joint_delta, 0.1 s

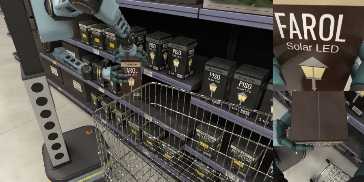R joints -8 109 -25 137 101 -15 59, 363 -220 483, 34 54 -77, 85 -53 0, 112, tips 19 -84 120, 19 84 120, -19 84 120, -19 -84 120. L joints -11 -4 -58 76 63 37 22, 362 -151 363, 90 -42 -9, -42 -91 0, 112, tips 18 62 131, 19 -80 123, -19 -76 125, -19 61 131. Torso joints 729. Camera -69 -1155 906, 38 77 -52, 89 -46 -3

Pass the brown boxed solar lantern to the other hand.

R454485542493448497547500t500504503i500495504m500495503r500505503 L502501498499497504504499t500496501i500502501m500531509r500477504
